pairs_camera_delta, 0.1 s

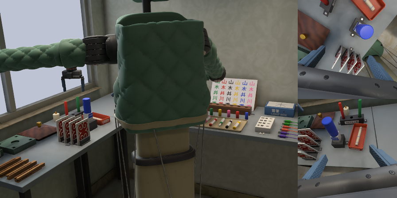R -205 -43 2107, -70 60 38, 26 -28 92, 110. L -460 -58 2035, 5 96 28, 98 1 -20, 110. Base. Camera 771, -5 -96 -28

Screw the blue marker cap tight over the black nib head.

R: position x=+1 y=+0 z=+2 rotation rx=-0.1 ry=+0.0 rz=+0.0 | L: position x=-3 y=+1 z=+0 rotation rx=-0.1 ry=+0.0 rz=+0.1 | base forward=+0 left=+0 turn_left=+0.0
